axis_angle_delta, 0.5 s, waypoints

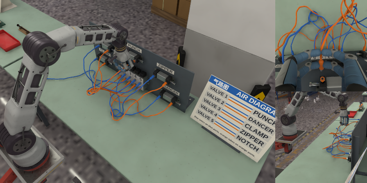R 916 -62 258, 6 0 -100, 4 100 0, 0, tips 19 -7 130, 18 8 130, -18 11 131, -18 -11 131. Base. Camera 278 -740 1089, 50 45 -74, 65 -76 -2

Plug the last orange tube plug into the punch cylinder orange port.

position: 2.7 0.0 -0.7; rotation: -0.16 -0.03 0.99 1.4; thumb: 0.0 1.4 -1.1; index: 0.0 -2.2 -1.6; middle: 0.0 -2.5 -1.8; ring: 0.0 2.6 -1.8
base: 0.0 0.0 0.0
